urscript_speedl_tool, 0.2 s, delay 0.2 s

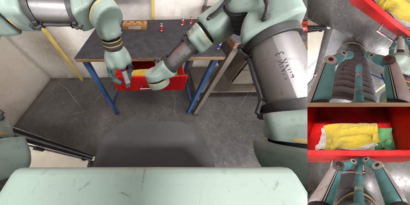R 7 439 457, -1 73 68, 87 34 -36, 0, tips 0 -5 145, 5 4 147, -6 4 147. L -130 328 341, 0 100 0, 50 0 87, 32, tips 0 24 146, 21 -12 147, -21 -12 147. Base. Head 0 55. Camera 1188, -1 82 57, 100 1 0

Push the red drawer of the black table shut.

speedl(in_tool([0.054, -0.031, 0.057, 0.04, 0.10, 0.02]), a=5) # right
rq_move(207) # right
set_thumb([0.000, 0.000, 0.000]) # right
set_index([0.000, 0.000, 0.000]) # right
set_middle([0.000, 0.000, 0.000]) # right
speedl(in_tool([0.000, 0.000, 0.000, 0.00, 0.00, 0.00]), a=5) # left
rq_move(198) # left
set_thumb([0.000, 0.000, 0.000]) # left
set_index([0.000, 0.000, 0.000]) # left
set_middle([0.000, 0.000, 0.000]) # left
set_base([0.000, 0.000, 0.00])
set_head([0.00, 0.00])
